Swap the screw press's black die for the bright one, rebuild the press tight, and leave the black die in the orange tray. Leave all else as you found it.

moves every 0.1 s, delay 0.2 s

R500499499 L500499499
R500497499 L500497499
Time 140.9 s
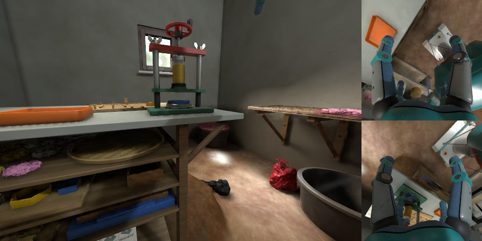C512 R552448322500600500403500474126t500427623i572500623m500572623r428500623e610420287 L462441306499600500596500527126t500573623i573500623m500427623r427500623e415408255 E484511

R501493498e501501505 L501493498e498499503
R501489498e502499507 L501489498e496497505
R501486499e501494506 L501485498e496493505
R500481499501500500500e500490505 L500481498e498489504
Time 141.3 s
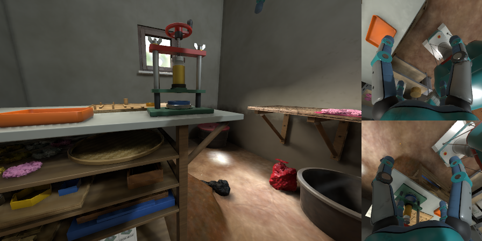C512 R552447322500600500403500474126t500427623i572500623m500572623r428500623e610422288 L462441305499600500596500527126t500573623i573500623m500427623r427500623e414409256 E484511

R500477498e499486505 L500478499501500500500e500486503
R501475498e498485504 L500475499e501485503
R500474499e498484504 L500474499e502485503
R500476499e498483503 L501475499e502484502
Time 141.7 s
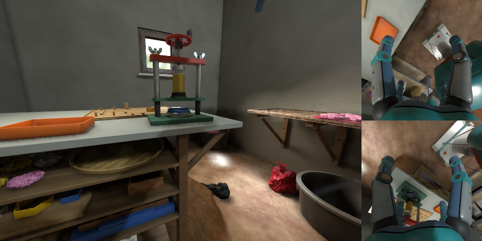C512 R552446322500600501403500474126t500427623i572500623m500572623r428500623e610424290 L462440305499600501596500527126t500573623i573500623m500427623r427500623e414412257 E484511

R500478499e499482501 L501478499e502483501
R500478499e499482501 L500479499e502483501
R500478499e499483502 L500479499e502483501
R500480500e500483501 L500480499e501483500
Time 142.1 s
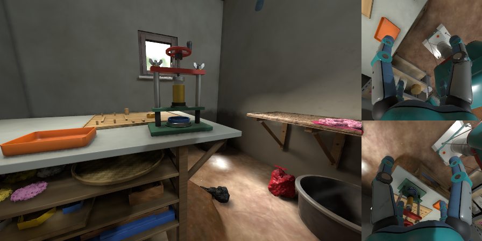C512 R552446322500600501403500474126t500427623i572500623m500572623r428500623e609426291 L462440305499600501596500527126t500573623i573500623m500427623r427500623e415414258 E484511

R500479500e499483501 L500479499e502483500
R500479499e499484501 L500479499e502484501
R500480499e499484501 L500480500e502484501
R501480499e500483501 L500480500e502484501
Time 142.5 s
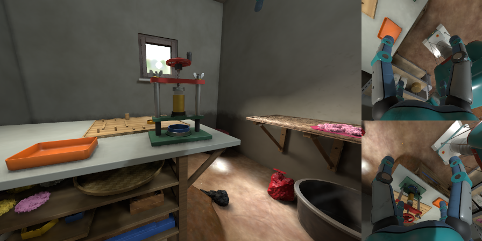C512 R552446322500600501403500474126t500427623i572500623m500572623r428500623e608428292 L462440305500600501596500527126t500573623i573500623m500427623r427500623e416416258 E484511

R501481499e500482500 L501480499e501483501
R500480499e500482500 L500481499e500483500
R500479499e499480499 L500479499e501483500
R500479499e499480499 L500479499e502483501
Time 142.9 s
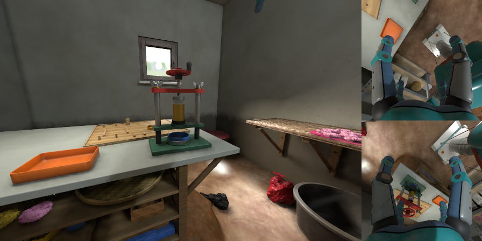C512 R552447322500600501403500474126t500427623i572500623m500572623r428500623e608429292 L462441306499600501596500527126t500573623i573500623m500427623r427500623e416417258 E484511

R500480500e499481499 L500480499e501483501
R500481500e500482500 L500481499e501483501
R500480499e500481499 L500480500e502483501
R500480499e500481499 L501480500e501483501
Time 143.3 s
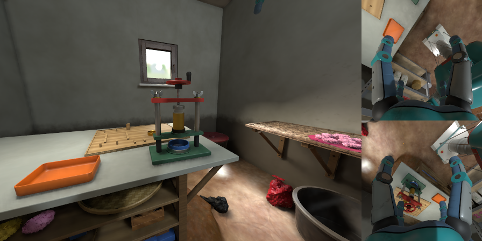C512 R552447323500600501403500474126t500427623i572500623m500572623r428500623e608429292 L462441306500600501596500527126t500573623i573500623m500427623r427500623e417419258 E484511

R500479499e499480499 L501479499e501483501
R500479499e499480499 L500479499e501483501
R500480499e500482500 L499480499e500484501
R501481500e500482500 L500481499e500484502
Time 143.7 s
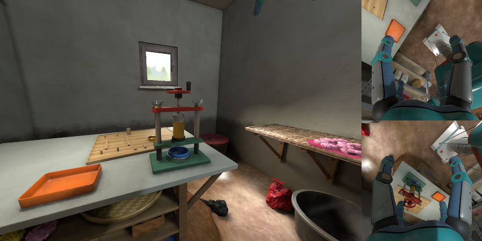C512 R552448323500600501403500474126t500427623i572500623m500572623r428500623e607429292 L462441306499600501596500527126t500573623i573500623m500427623r427500623e417420259 E484511

R501480500e500481499 L501480499e501483502
R500479499e499480499 L500479500e502483502
R500480499e499481500 L500480499e501484502
R500483499499500500500e500483501 L500483499e499485503
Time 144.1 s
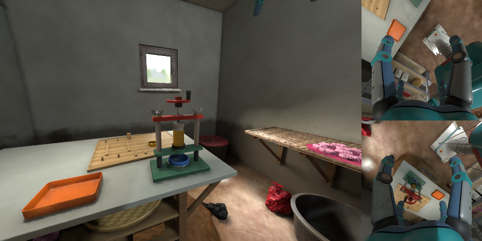C512 R552448323500600501403500474126t500427623i572500623m500572623r428500623e607429291 L462442307500600501596500527126t500573623i573500623m500427623r427500623e417421260 E484511

R500486499e502483501 L500486499e497486503
R500490499e502488500 L500490500499500500500e498491503
Re501494500 Le500497503
hold
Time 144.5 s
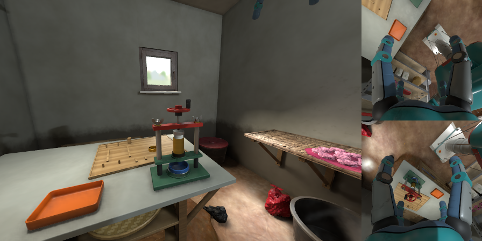C512 R552450323500600500403500474126t500427623i572500623m500572623r428500623e608431292 L462444307499600500596500527126t500573623i573500623m500427623r427500623e417424261 E484511

hold
R500497499
hold
hold
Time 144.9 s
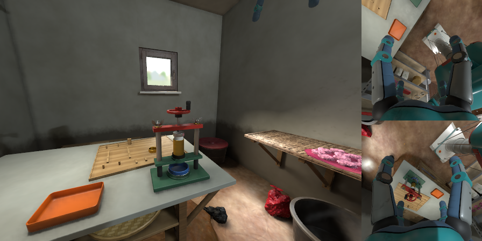C512 R552451323500600500403500474126t500427623i572500623m500572623r428500623e608431292 L462444307500600500596500527126t500573623i573500623m500427623r427500623e417424261 E484511

B503500496
B510500485
B518499468
R501499501 L501499502 B527498452
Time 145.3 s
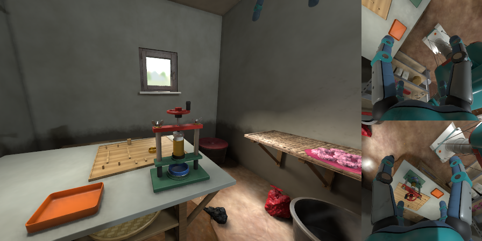C512 R552450323500600500403500474126t500427623i572500623m500572623r428500623e608431292 L462444307500600500596500527126t500573623i573500623m500427623r427500623e417424262 E484511

B535497443
B540496438
R500499501 L500499501 B543494436
R501499500 B543492440
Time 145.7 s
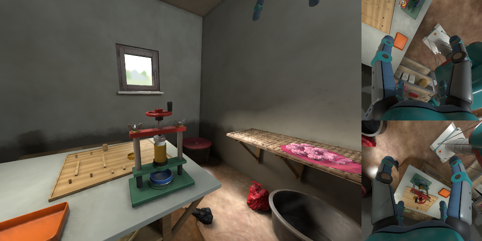C512 R552450323500600500403500474126t500427623i572500623m500572623r428500623e608431292 L462444307500600500596500527126t500573623i573500623m500427623r427500623e417424261 E484511

B542491451
B538489462
B532488471
B525486484
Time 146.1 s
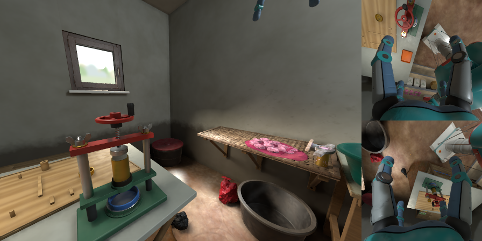C512 R552451323500600500403500474126t500427623i572500623m500572623r428500623e607431292 L462444307500600500596500527126t500573623i573500623m500427623r427500623e417424257 E484511

R500498497 L500498495 B517485499
hold
hold
L500497497
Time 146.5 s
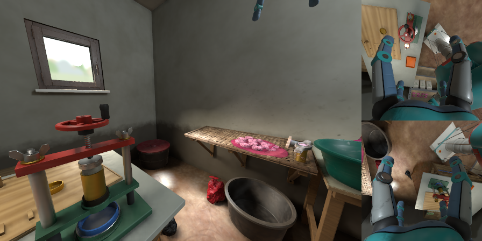C512 R552451323500600500403500474126t500427623i572500623m500572623r428500623e608431291 L462444307499600500596501527126t500573623i573500623m500427623r427500623e416424260 E484511

hold
hold
hold
L499499499
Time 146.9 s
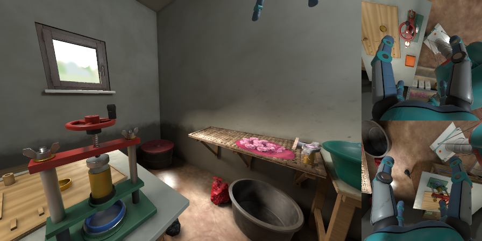C512 R552451323500600500403500474126t500427623i572500623m500572623r428500623e607431292 L462444307499600500596500527126t500573623i573500623m500427623r427500623e417424261 E484511

R501498498
hold
hold
B500500500 E503501
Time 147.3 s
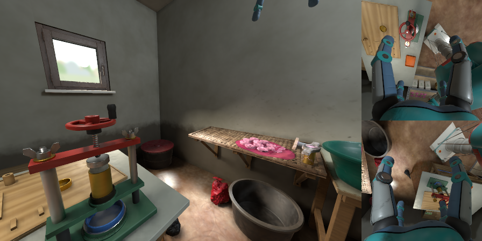C512 R552450323500600500403500474126t500427623i572500623m500572623r428500623e608431292 L462444307500600500596500527126t500573623i573500623m500427623r427500623e417424261 E484511

E519505
E548513
E582521
E611529
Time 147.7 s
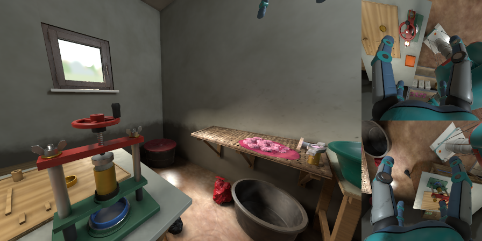C513 R559450319500600500402500481126t500427623i572500623m500572623r428500623e612430284 L468444309500600500598500520126t500573623i573500623m500427623r427500623e419424268 E488512

E630534
E634536
E624533
E600526
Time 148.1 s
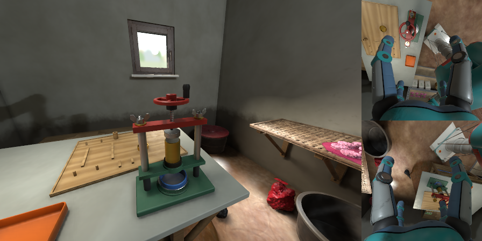C521 R595447278500600500405500533126t500427623i572500623m500572623r428500623e624427221 L511441315500600500595500469126t500573623i573500623m500427623r427500623e448421302 E518520

E566517
hold
hold
hold
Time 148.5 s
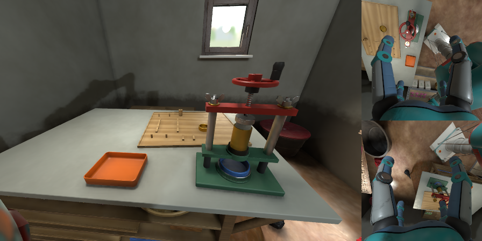C526 R606445243500600500422500563126t500427623i572500623m500572623r428500623e613426179 L540439306500600500578500438126t500573623i573500623m500427623r427500623e476419316 E538526

hold
hold
hold
R494505507501494500500e499499502 L491508516500500494500t500498500i498500500m500502500r502500500e476499515
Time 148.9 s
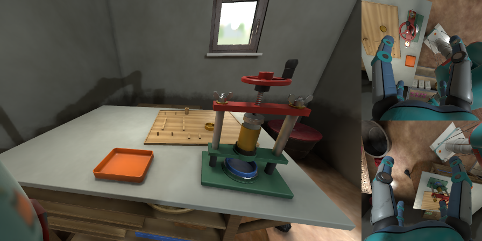C526 R606445241500600500423500564126t500427623i572500623m500572623r428500623e612426177 L541439306500600500577500437126t500573623i573500623m500427623r427500623e478419316 E539526

R488512515502487500500e498497505 L482518533499500489500t500490500i490500500m500510500r510500500e452500527
R481516522503484500500e500499509 L475524541499500487500t500488500i488500500m500512500r512500500e445508532
R480518524503484500500e501502514 L474525537500500486500t500489500i489500500m500511500r511500500e445517531
R482520523503485500500 L476527532501500485500t500493500i490500500m500510500r510500500e445523528
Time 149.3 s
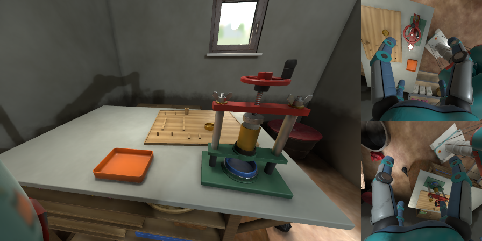C526 R601450247500600502414498551126t500427623i572500623m500572623r428500623e612425179 L535446317513599500577490437114t500564623i564500624m500436624r436500624e462420326 E539526

R482520524503485500500 L476529530501499484500t500494500i496500500m500504500r504500500e444529525
R480520525503485499500 L474531528501499483500i496500500m500504500r504500500
R480520525503485499500 L475533525502499482500t500495501i484500500m500516500r516500500
R481520524503485500500 L478533520502498482500t500503500i498500500m500502500r502500500
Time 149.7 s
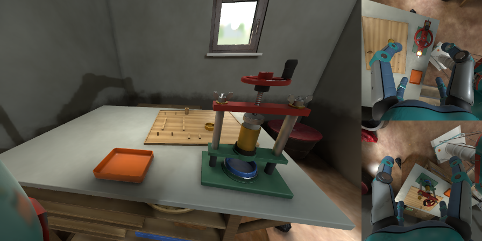C526 R593460258499600506405497530126t500427623i572500623m500572623r428500623e612427188 L525459331537593501573472437098t500555624i556500623m500444624r444500623e437432337 E539526

R482519524503485500500 L481533517501498483500t500496500i491500500m500509500r509500500
R481520525503485500500 L483534516501498483500t500500499i506500499m500494499r494500499
R480520525503485500500 L485534515501498482500
R481520524503485500500 L486533514501498482500
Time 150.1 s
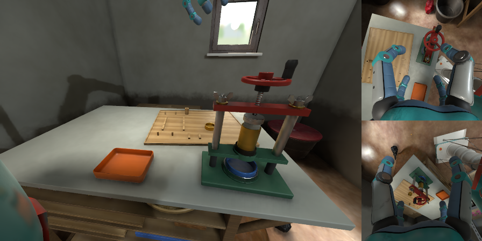C526 R585469270497599510400497507126t500427623i572500623m500572623r428500623e613430198 L518475340560580504565455438088t500553624i548500624m500452624r452500624e414444337 E539526

R481520524503484500500 L486533513501498482500i503500500m500497500r497500500
R481520525503484500500 L486533513502497482500
R481519525503485500500 L484534514502497482500
R481520525503485500500 L481534514502496482500
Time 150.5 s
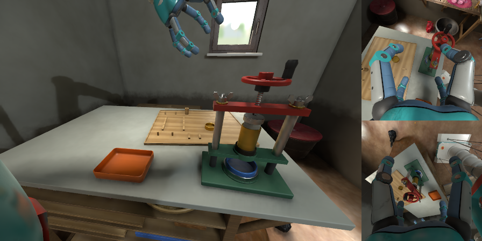C526 R577479281495599513402497483126t500427623i572500623m500572623r428500623e611435210 L512490347579561508552440439095t500554623i554500623m500446623r446500623e399451331 E539526

R482520525503485500500 L478534514503495483500
R481520524503485500500 L473534512504494484500
R482519524503485500500 L468534510505493484500
R484517521503485500500e490511520 L463531506506493486500
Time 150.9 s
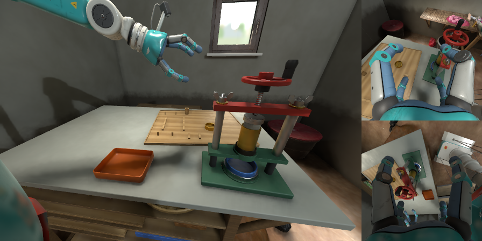C526 R569488292491598515408498461126t500427623i572500623m500572623r428500623e608442221 L503505353591539516540431440095t500554623i554500623m500446623r446500623e390455326 E539526

R486514517503486500500 L463527503506494488500
R492507509502491500500 L477515501504496493500
L493504500
hold
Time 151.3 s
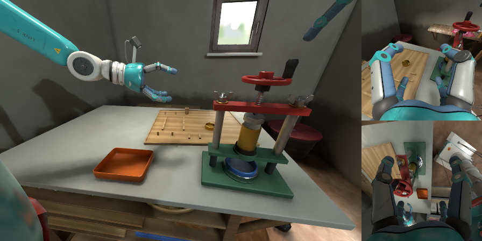C526 R563494300488598517417500444126t500427623i572500623m500572623r428500623e605446228 L489516355594521525533429438095t500554623i554500623m500446623r446500623e387458324 E539526

hold
hold
hold
R499498499 L500497499
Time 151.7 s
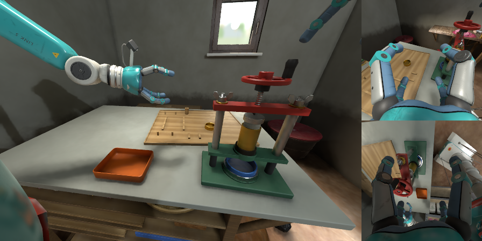C526 R563494300488598517418500443126t500427623i572500623m500572623r428500623e605446228 L489517355594521526533429437095t500554623i554500623m500446623r446500623e387458324 E539526

R499497499
hold
L500498499
hold
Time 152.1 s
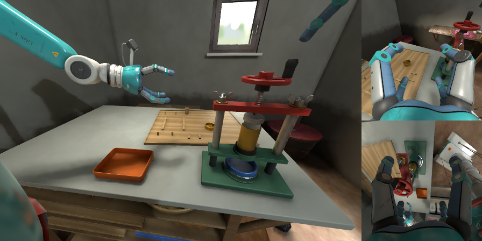C526 R563494300488598517418500443126t500427623i572500623m500572623r428500623e605446228 L489516355594521526533429438095t500554623i554500623m500446623r446500623e387458324 E539526

hold
R502511502 L501503493501498499500
R504524505 L503509485501495499500e505505506
R504528505 L506514480501492499500
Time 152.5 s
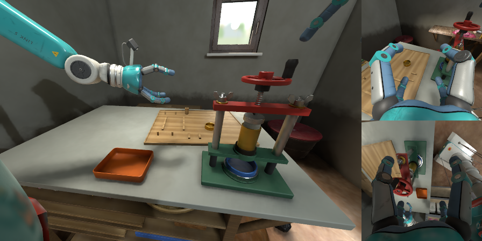C526 R563496300488598517417500444126t500427623i572500623m500572623r428500623e605447228 L490517354594521527533429438095t500554623i554500623m500446623r446500623e387458324 E539526

R503523504 L507515477502490499500
R508514510 L506519473501489499500
R512504519 L506519473501489499500
R510500526e486501516 L507519473502489499500
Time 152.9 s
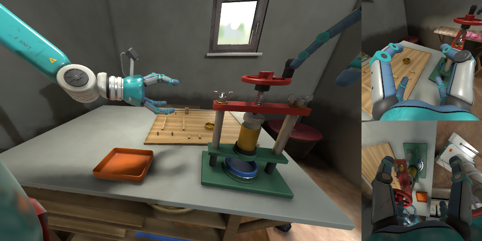C526 R566506304488598517418500443126t500427623i572500623m500572623r428500623e605453230 L492524345590518540540429442095t500554623i554500623m500446623r446500623e391465329 E539526

R503498530e480501521 L508520473502489500500
R494498530 L509519473502490500500
R485498527 L510517474501491499500
R477497520 L512514475501492499500
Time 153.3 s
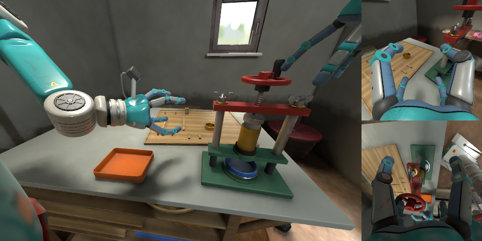C526 R568506316488598517418499443126t500427623i572500623m500572623r428500623e598455238 L496533333582516554548430447095t500554623i554500623m500446623r446500623e401483336 E539526

R471498512 L515513477501494499500
R469498503r498500499 L517512479501496500500
R470498494 L518511481500497500500
R473498485e501492497 L519510481500497500500
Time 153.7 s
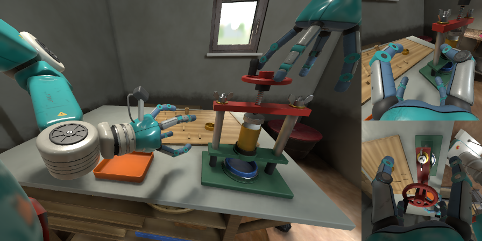C526 R558506322488598517418500443126t500427623i572500623m500572623r428500623e590455244 L501539324577515561552430451095t500554623i554500623m500446623r446500623e410499336 E539526

R478498477 L520509482500497500500
R487498472 L521507484500496500500
R495498469 L522505486500495500500e532525490
R505499469 L524502489500493500500
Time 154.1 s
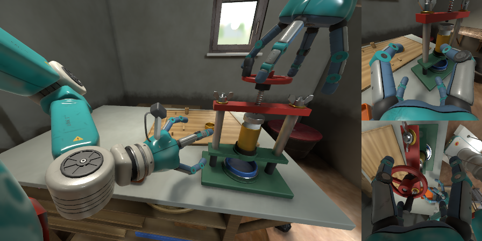C526 R547506313488598517417500444126t500427623i572500623m500572623r426500623e591452242 L511544316574515566555430454095t500554623i554500623m500446623r446500623e425517332 E539526

R513499472r501500501 L525500492500493500500
R521498478 L525500493500493500500e526523482
R527498485r502500501 L525499494500492500500e522526477
R530498494 L524499493500492500500e521526474
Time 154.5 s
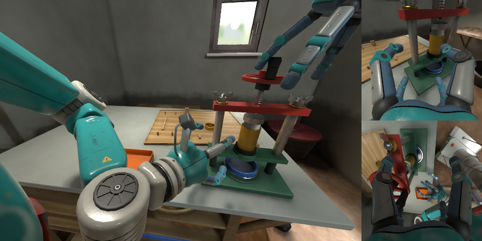C526 R552506302488598517417500444126t500427623i572500623m500572623r426500623e601451234 L522545312566515573559430461095t500554623i554500623m500446623r446500623e438527326 E539526

R530498503r502500501 L524500493500492500500e521522474
R526498513 L522500495500493500500e521516477
R521498520 L518499496500495500500e517513480
R513498526 L512499497500496500500e510511484
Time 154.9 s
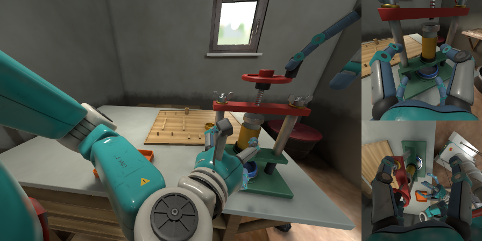C526 R565505303488598517418500443126t500427623i572500623m500572623r427500623e605452230 L532546310557515581564430468095t500554623i554500623m500446623r446500623e448537315 E539526

R506498530 L507499498e504508488
R495498530
R487498528r500500499 L500499499
R478497522r499500499
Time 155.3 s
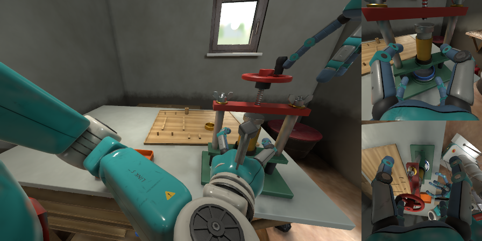C526 R568505315488598517418499443126t500427623i572500623m500572623r428500624e598454238 L536546309554515583565430471095t500554623i554500623m500446623r446500623e450540310 E539526

R473498515e476497517
R470498505r497500499
R469498496
R471498487
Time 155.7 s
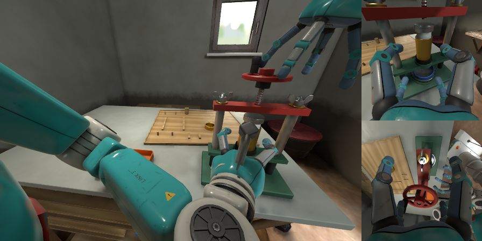C526 R558505322488598517418500443126t500427623i572500623m500572623r429500623e589454245 L536546309554515583565430471095t500554623i554500623m500446623r446500623e450540310 E539526

R476498480r498500499 L500498499
R484498473
R492498469
R503498469e520492483
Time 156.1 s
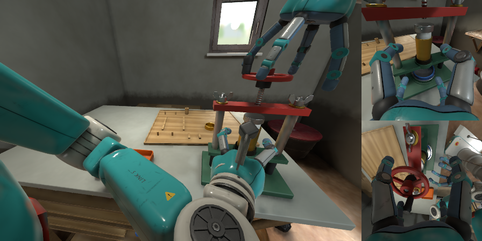C526 R547504314488598517417500444126t500427623i572500623m500572623r426500623e591452243 L536546309554515583565430471095t500554623i554500623m500446623r446500623e451540310 E539526

R511498471r501500500
R519498476
R525499483r502500501
R529499492
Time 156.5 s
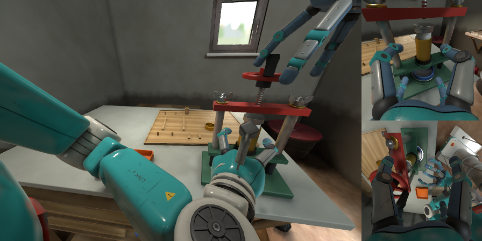C526 R551504302488598517417500444126t500427623i572500623m500572623r426500622e600449234 L536546309554515583565430471095t500554623i554500623m500446623r446500623e451540310 E539526

R531498501
R528498510r502500501
R523498518
R515498525e489502513
